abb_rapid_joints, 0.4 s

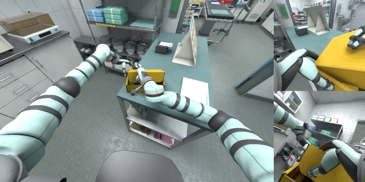R joints 58 27 -56 109 6 -69 106, 553 71 990, 56 50 -66, 74 6 67, 63, tips 13 1 104, 18 76 105, 3 76 105. L joints 73 34 -39 44 126 -86 19, 635 112 932, -44 -49 -75, -82 55 13, 81, tips 13 10 103, 17 -83 105, 4 -90 105. Torso joints 227. Base. Camera 151 10 1344, 62 8 -78, 11 -99 -2
T_ROB_R: MoveAbsJ [58.0,26.6,-55.5,109.0,6.0,-68.7,105.5], vmax, fine, tool0;
T_ROB_R: g_MoveTo 62.9;
T_ROB_R: Set_thumb [13.1,0.7,104.4];
T_ROB_R: Set_index [17.7,76.3,105.4];
T_ROB_R: Set_middle [3.5,76.0,105.4];
T_ROB_L: MoveAbsJ [72.9,33.5,-38.7,44.4,126.0,-86.0,19.3], vmax, fine, tool0;
T_ROB_L: g_MoveTo 80.6;
T_ROB_L: Set_thumb [12.6,10.3,103.1];
T_ROB_L: Set_index [17.1,-83.1,105.3];
T_ROB_L: Set_middle [3.7,-89.8,105.1];
Set_torso [226.6];
Set_base [0.0,0.0,0.0];

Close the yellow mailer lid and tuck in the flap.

T_ROB_R: MoveAbsJ [57.4,26.4,-56.0,106.9,3.6,-66.3,105.8], vmax, fine, tool0;
T_ROB_R: g_MoveTo 50.4;
T_ROB_R: Set_thumb [12.2,6.2,105.0];
T_ROB_R: Set_index [17.7,76.2,105.4];
T_ROB_R: Set_middle [3.5,76.2,105.4];
T_ROB_L: MoveAbsJ [72.4,33.8,-38.8,45.5,126.1,-86.0,19.7], vmax, fine, tool0;
T_ROB_L: g_MoveTo 70.7;
T_ROB_L: Set_thumb [12.5,10.8,102.8];
T_ROB_L: Set_index [18.6,-75.6,106.6];
T_ROB_L: Set_middle [3.7,-90.0,105.1];
Set_base [-0.1,0.0,0.0];
